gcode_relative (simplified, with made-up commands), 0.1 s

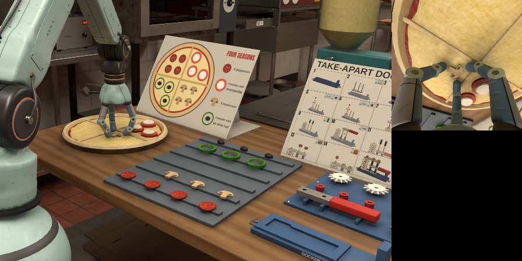R 442 241 33, 1 1 -100, 100 9 1, 42, tips 0 -31 147, 24 14 146, -25 14 146. Base. Camera -391 -812 500, 71 62 -33, 67 -74 3

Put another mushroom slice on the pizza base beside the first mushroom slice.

G91 G1 X-2.4 Y-8.3 Z7.5 A0.0 B0.0 C0.0 S49.2
M100 (index) 1.9 0.9 -0.2
M100 (middle) -1.6 0.8 0.1
